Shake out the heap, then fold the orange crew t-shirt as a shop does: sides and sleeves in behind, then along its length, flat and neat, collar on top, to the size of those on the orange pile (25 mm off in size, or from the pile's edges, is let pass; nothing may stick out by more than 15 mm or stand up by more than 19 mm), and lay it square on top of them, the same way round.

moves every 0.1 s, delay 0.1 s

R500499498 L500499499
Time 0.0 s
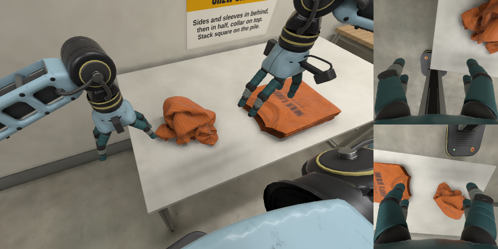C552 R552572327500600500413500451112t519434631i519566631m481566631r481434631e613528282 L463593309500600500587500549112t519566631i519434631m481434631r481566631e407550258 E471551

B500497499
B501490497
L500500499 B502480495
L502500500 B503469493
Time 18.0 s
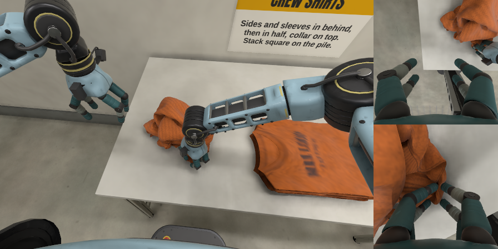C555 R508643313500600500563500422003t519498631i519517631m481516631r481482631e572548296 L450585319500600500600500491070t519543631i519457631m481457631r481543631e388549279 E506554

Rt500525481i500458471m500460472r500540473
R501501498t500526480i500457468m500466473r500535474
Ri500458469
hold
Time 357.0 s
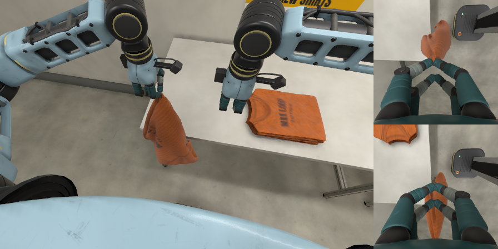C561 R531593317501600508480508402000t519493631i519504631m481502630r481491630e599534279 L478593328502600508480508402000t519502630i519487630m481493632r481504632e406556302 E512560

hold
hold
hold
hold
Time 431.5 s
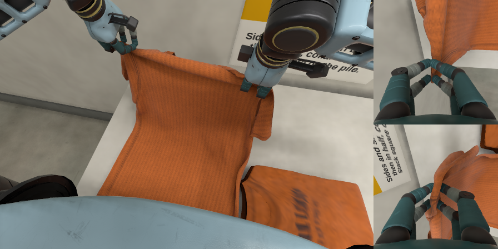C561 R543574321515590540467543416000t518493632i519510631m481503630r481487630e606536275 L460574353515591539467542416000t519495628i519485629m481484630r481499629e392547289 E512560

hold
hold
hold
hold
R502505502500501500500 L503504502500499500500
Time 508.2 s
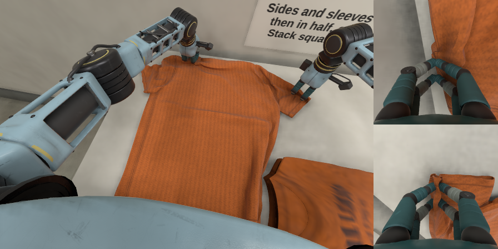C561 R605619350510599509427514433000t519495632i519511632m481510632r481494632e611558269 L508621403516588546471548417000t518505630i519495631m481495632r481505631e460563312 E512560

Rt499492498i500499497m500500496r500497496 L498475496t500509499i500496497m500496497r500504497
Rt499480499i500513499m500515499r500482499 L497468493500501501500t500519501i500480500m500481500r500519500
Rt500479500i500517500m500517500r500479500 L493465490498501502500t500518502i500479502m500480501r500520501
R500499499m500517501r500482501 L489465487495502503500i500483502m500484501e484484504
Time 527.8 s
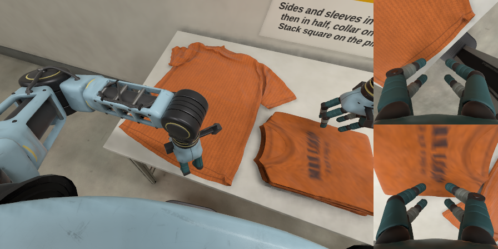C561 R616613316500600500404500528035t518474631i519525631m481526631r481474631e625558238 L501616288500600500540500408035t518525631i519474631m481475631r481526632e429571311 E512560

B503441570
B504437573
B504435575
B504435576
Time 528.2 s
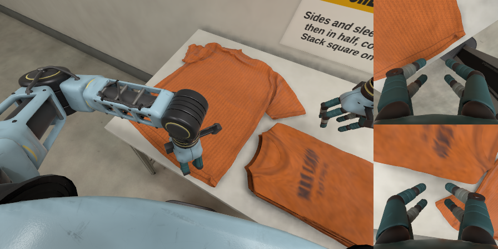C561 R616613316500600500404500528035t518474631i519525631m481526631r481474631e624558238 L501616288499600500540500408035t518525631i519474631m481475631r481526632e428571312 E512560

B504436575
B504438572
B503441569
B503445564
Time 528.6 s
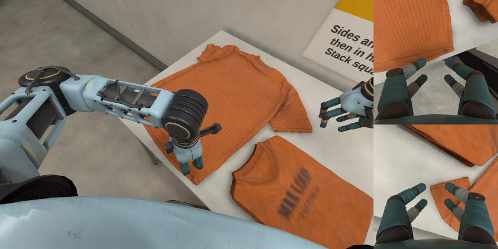C561 R616614317500600500404500528035t518474631i519525631m481526631r481474631e624558238 L501616288499600500540500408035t518525631i519474631m481475631r481526632e428571312 E512560

B503450558
B502456550
B501464542
B500472533
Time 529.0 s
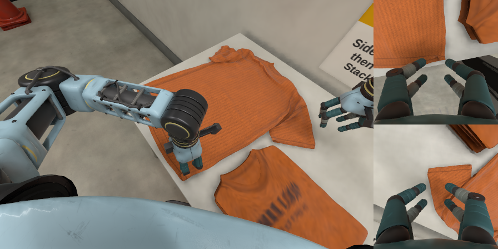C561 R616614316500600500404500528035t518474631i519525631m481526631r481474631e624558239 L501616288499600500540500408035t518525631i519474631m481475631r481526632e427571311 E512560

B500480524
B500488513
hold
hold
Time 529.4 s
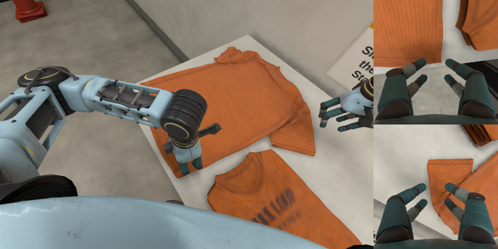C561 R616613316500600500404500528035t518474631i519525631m481526631r481474631e626558241 L501616288499600500540500408035t518525631i519474631m481475631r481526632e428571309 E512560

hold
hold
hold
R501504497t500504500i500496500m500496499r500504500 L501503498t500496500i500504500m500504500r500496499
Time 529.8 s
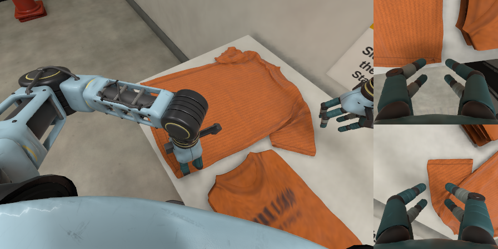C561 R616613316500600500404500528035t518474631i519525631m481526631r481474631e627557240 L501616288499600500540500408035t518525631i519474631m481475631r481526632e429571309 E512560

R502509494500499500500t500504499i500492498m500491498r500508498 L501508497t500496499i500508498m500508498r500491497
R503517491t500503500i500497500m500496500r500504500 L501515496t500497500i500504500m500503500r500496499
R504523489500498500500t500506498i500490497m500489497r500510497 L502520495t500494498i500510497m500510497r500489497
R504527488t500499501i500501501m500501501r500499501 L503524495t500501501i500499501m500499501r500502501
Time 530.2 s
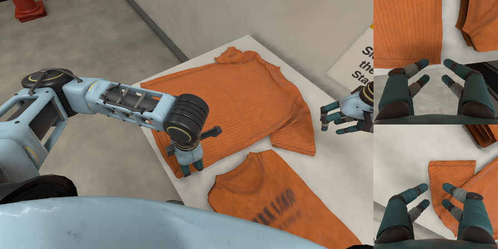C561 R617617315500600500404500527026t518478630i519520630m481520631r481479630e627558239 L502619287499600500540500408026t518522630i519480630m481480630r481520630e429572309 E512560

R504529489500498500500t500499501 L503525495t500495499i500509498m500509498r500492498
R504529490 L502526495500501499500t500502502i500496502m500496502r500504502
R503529492501498499500 L501527496t500501501i500496501m500496501
R502529493501498499500 L500528497
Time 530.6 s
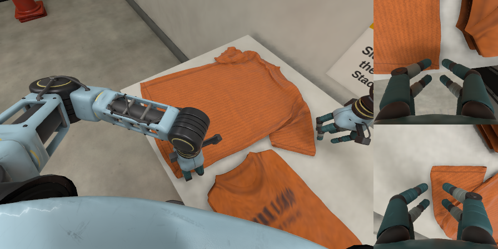C561 R619627311500600500403500525026t518478631i519521631m481520631r481479631e627559237 L503628286499600500540500408020t518520631i519483630m481483630r481517630e430576307 E512560

R501530495m500501500 L500528497r500503501
R500530497500499500500 L500529498
R500530498500499500500 L499529498r500501500
R499526499 L499525499
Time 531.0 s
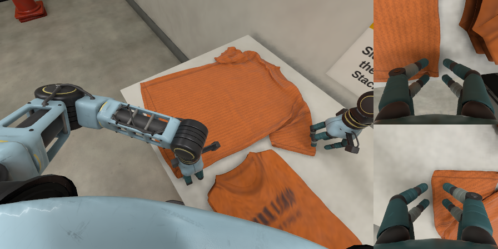C561 R619637310500600500403500524027t518478631i519521631m481521631r481479631e627562236 L503637285499600499539500408026t518521631i519479631m481479631r481521631e430580305 E512560

R499520499 L498520499e499503498
R499511499 L499512500e500501500
hold
hold
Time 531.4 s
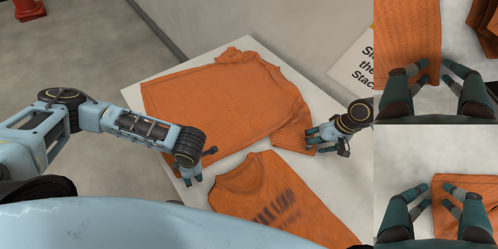C561 R619644310500600500403500523027t518478631i519521631m481521631r481479631e626564237 L503644285500600500539500408026t518521631i519479631m481479631r481521631e430582304 E512560

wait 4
L498500499
hold
hold
hold
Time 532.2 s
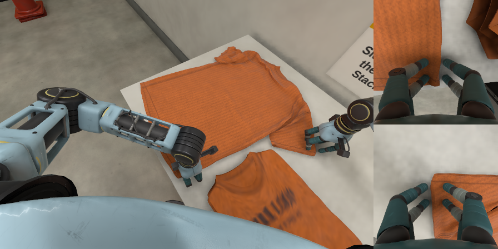C561 R619644310500600500403500523027t518478631i519521631m481521631r481479631e626564237 L503644285500600500539500408026t518521631i519479631m481479631r481521631e429582304 E512560

Rt500505500i500495500m500495500r500505500 Lt500495500i500505500m500505500r500495500
L500500499
R500499499t500505500i500495500m500495500r500505500 L500500498t500495500m500505500r500495500
R501499499t500505500i500495500m500494500r500505500 Lt500495500i500505500m500505500r500495500
R502500498t500505500i500495500m500494500r500505500 L500501497t500495500i500505500m500505500r500495500
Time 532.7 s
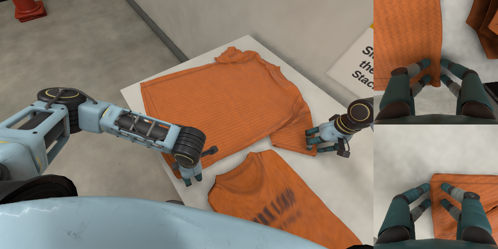C561 R619644310500600500403500523018t518483631i519517631m481517631r481483631e626564237 L503644285500600500539500408017t518516631i519483631m481483631r481517631e430582304 E512560

R501501498t500505500i500495500m500494500r500505500 L500502497t500495500m500505500r500495500
R501502498t500505500i500494500m500494500r500505500 L500503498t500495500i500505500m500505500r500495500
R501503499t500505500i500494500m500494500r500505500 L499504498t500494500i500505500m500505500r500495500
R501504499t500505500i500494500m500494500r500505500 L500505498t500494500i500505500m500505500r500495500
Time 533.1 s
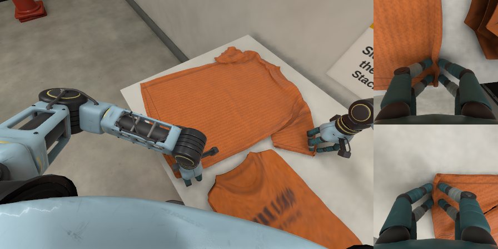C561 R620644310500600500403500523007t518488631i519512631m481511631r481488631e626564237 L504644284500600500539500408008t518511631i519487631m481488631r481512631e430582304 E512560

R501504499t500505500i500494500m500494500r500506500 L500504498500500500500t500494500i500505500m500505500r500494500
R501503499t500506500i500494500m500494500r500506500 Lt500494499i500502500m500504500r500494499
Rt500507499i500499499m500499499r500507499 L500503498t500493499i500499500m500499500r500493499
Rt500502499r500508499 Lt500497499r500492499
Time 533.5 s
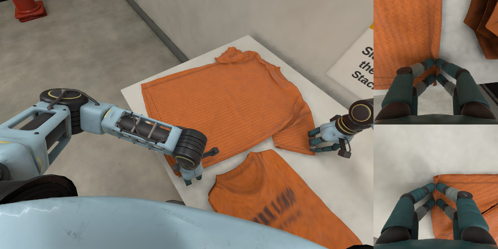C561 R621644310500600500403500523000t518492632i519508632m481508632r481491632e627565238 L504644285500600500539500408000t518506632i519489631m481491631r481508632e431582304 E512560

R501503499t500508496i500489495m500489495r500511495 Li500501500
Rt500515492i500476488m500476488r500521488 Lt500493497i500509497m500509497r500491496
Rt500522488i500467480m500466480r500530479 L499503500t500485492i500521490m500521490r500481488
Rt500523486i500465478m500465477r500533477 Lt500479487i500530482m500531482r500471479
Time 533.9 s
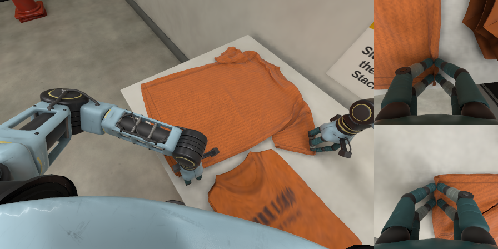C561 R621644310500600500403500523000t518494632i519509632m481509632r481493632e626565238 L504644284500600500539500408000t518504632i519488631m481489631r481505632e431583304 E512560

Rm500465478 Lt500477486i500532481m500532480r500469478
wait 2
R500495501500503500500 L499499500
R499486504500506500500 L499495501
R497473508500511500500 L498489502
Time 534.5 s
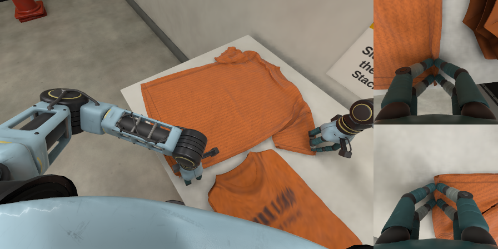C561 R621643310500600500403500524000t518494632i519508632m481508632r481493632e626564237 L504644284500600500539500408000t518504632i519489631m481491631r481506632e431582304 E512560

R495463511499515499500 L497483502
R493459514499518499500 L496481503
R492460516499519500500 L496482503
R492465518500519500500 L497484504
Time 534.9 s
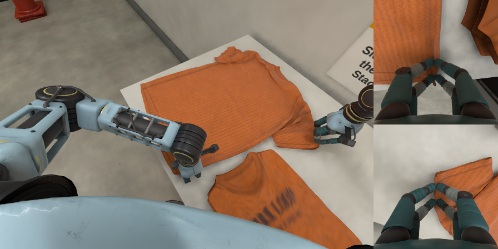C561 R619632314500600500409500540000t518494632i519508632m481508632r481493632e626563238 L503639285500600500539500408000t518504632i519489631m481491631r481506632e429581305 E512560

R492469519500519500500 L497485505
R492472521500520500500 L497487505
R491473522500521500500 L496488505
R489475523500521500500 L495489506
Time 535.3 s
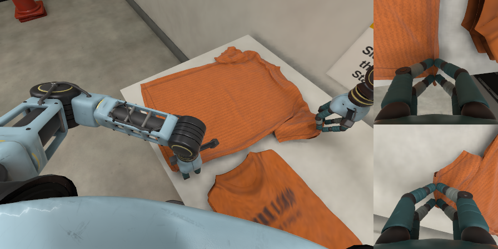C561 R617622320500600500420500560000t518494632i519508632m481508632r481493632e625562244 L502634287500600500539500408000t518504632i519489631m481491631r481506632e428579305 E512560

R489477525500521500500 L495490506
R488479526500520499500 L496491507
R489482527500520499500 L496492507
R490487523501517499500 L496494506
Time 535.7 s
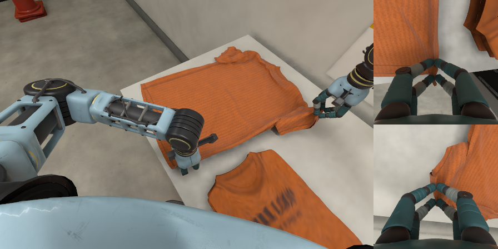C561 R614614329500600499436501577000t517494632i519508632m481508632r481493632e622562252 L501631289500600500539500408000t518504632i519489631m481491631r481506632e427577306 E512560

R491491518501514500500 L496496505
R493495511
hold
hold
